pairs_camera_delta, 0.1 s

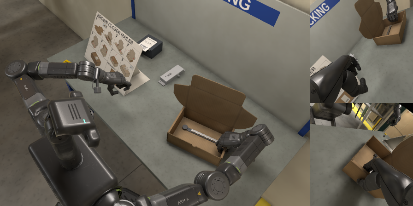R 321 225 1166, -1 60 80, -93 -31 23, 4, tips 15 38 124, 21 58 125, 5 57 125, -13 54 122, -28 55 109. L -163 -53 1221, 13 56 82, -93 36 -10, 14, tips 17 -27 106, 17 -68 108, 6 -44 74, -10 -40 66, -21 -39 59. Base. Camera 1107, 0 -60 -80

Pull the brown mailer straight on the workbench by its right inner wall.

R: position x=-7 y=+15 z=-11 rotation rx=+0.4 ry=+1.5 rz=+2.0 grip=-4 thumb thumb_x=+3 thumb_y=+26 thumb_z=-12 index index_x=-1 index_y=-14 index_z=-6 middle middle_x=+0 middle_y=-7 middle_z=-3 ring ring_x=+1 ring_y=-5 ring_z=-2 little little_x=+0 little_y=+0 little_z=+0 | L: position x=+0 y=+1 z=-1 rotation rx=+0.1 ry=+0.0 rz=+0.0 grip=+1 thumb thumb_x=+0 thumb_y=+0 thumb_z=+0 index index_x=+0 index_y=+0 index_z=+0 middle middle_x=+0 middle_y=+0 middle_z=+0 ring ring_x=+0 ring_y=+0 ring_z=+0 little little_x=+0 little_y=+0 little_z=+0 | base forward=+0 left=+0 turn_left=+0.0
